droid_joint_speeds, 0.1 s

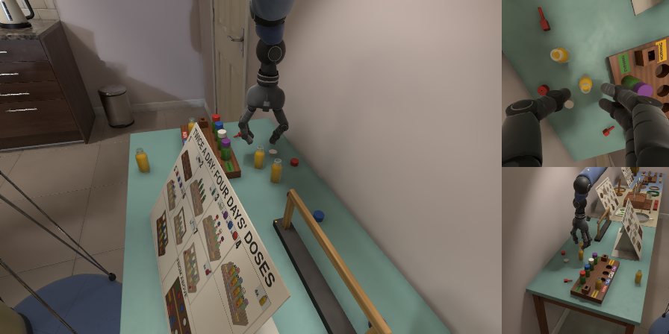R joints 103 29 -124 96 -62 9 19, 805 -179 126, 0 0 -100, -72 69 0, 51, tips 0 -37 176, 15 36 178, -15 36 178. Torso joints 759. Camera 337 -680 543, 51 59 -62, 79 -62 6

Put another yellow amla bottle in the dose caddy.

[-0.13, -0.01, -0.02, -0.08, 0.07, -0.08, -0.05, 0.69, 0.000, 0.021, 0.000, 0.000, -0.031, 0.001, 0.000, -0.031, 0.001, -0.002]
